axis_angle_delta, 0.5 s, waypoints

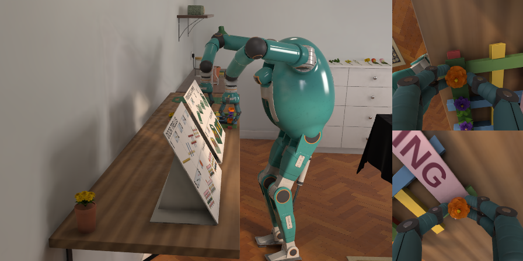R 430 -174 42, 0 -1 -100, 64 -77 1, 22, tips 0 -20 145, 12 18 146, -12 19 146. L 361 123 41, 0 -1 -100, 89 -46 1, 21, tips 0 20 145, 12 -19 146, -12 -18 146. Base. Camera 905 2217 582, -17 -95 -27, -99 17 1

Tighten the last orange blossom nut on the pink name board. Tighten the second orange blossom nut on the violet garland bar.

right position: 0.2 0.1 0.0; rotation: 0.01 -0.01 -1.00 61.1; gripper: 0.7; thumb: 0.0 1.4 -0.5; index: 0.0 -0.9 -0.3; middle: 0.0 -1.2 -0.4
left position: -0.1 -0.1 0.0; rotation: 0.00 -0.01 -1.00 61.5; gripper: 0.6; thumb: 0.0 -1.2 -0.4; index: 0.0 1.0 -0.3; middle: 0.0 0.9 -0.3
base: 0.0 0.0 0.0
